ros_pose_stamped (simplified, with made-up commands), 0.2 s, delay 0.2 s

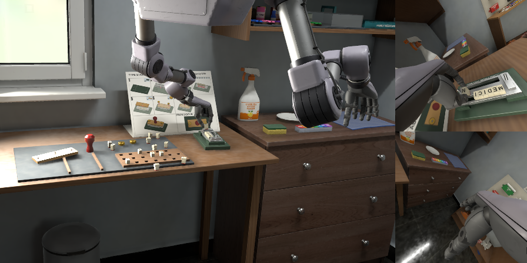R 385 -348 1072, 0 0 -100, 100 0 0, 96, tips 15 -12 123, 26 105 124, 5 106 125, -16 106 122, -40 102 103. L 564 330 878, 17 -14 -97, -91 36 -21, 4, tips 15 -33 124, 22 -61 125, 5 -45 63, -12 -43 56, -28 -40 51. Base. Camera -994 -750 1413, 78 56 -29, 60 -80 6
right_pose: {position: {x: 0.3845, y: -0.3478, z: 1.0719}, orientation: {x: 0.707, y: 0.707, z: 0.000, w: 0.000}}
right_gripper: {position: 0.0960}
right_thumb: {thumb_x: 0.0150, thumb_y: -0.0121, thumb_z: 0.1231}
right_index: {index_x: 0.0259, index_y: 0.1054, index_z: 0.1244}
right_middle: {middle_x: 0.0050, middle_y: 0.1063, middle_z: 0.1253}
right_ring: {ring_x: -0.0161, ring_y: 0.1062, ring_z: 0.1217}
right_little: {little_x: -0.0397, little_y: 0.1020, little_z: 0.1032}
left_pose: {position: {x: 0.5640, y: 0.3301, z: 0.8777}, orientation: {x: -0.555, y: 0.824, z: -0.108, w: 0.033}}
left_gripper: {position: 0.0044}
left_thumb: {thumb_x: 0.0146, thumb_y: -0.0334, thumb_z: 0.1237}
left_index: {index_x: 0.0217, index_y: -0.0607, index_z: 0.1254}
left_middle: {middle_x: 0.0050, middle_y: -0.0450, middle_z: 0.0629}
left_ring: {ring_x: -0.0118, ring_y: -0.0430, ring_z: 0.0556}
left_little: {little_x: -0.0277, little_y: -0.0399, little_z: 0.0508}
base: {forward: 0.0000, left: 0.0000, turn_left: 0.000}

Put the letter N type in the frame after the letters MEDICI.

right_pose: {position: {x: 0.3846, y: -0.3479, z: 1.0720}, orientation: {x: 0.707, y: 0.707, z: 0.000, w: 0.000}}
right_thumb: {thumb_x: 0.0150, thumb_y: -0.0120, thumb_z: 0.1231}
left_pose: {position: {x: 0.5646, y: 0.3293, z: 0.8639}, orientation: {x: -0.556, y: 0.824, z: -0.108, w: 0.032}}
left_gripper: {position: 0.0000}
left_thumb: {thumb_x: 0.0169, thumb_y: -0.0432, thumb_z: 0.1208}
left_index: {index_x: 0.0207, index_y: -0.0512, index_z: 0.1220}
left_middle: {middle_x: 0.0050, middle_y: -0.0447, middle_z: 0.0634}
left_ring: {ring_x: -0.0116, ring_y: -0.0431, ring_z: 0.0556}
left_little: {little_x: -0.0275, little_y: -0.0399, little_z: 0.0507}
base: {forward: 0.0000, left: 0.0001, turn_left: 0.000}
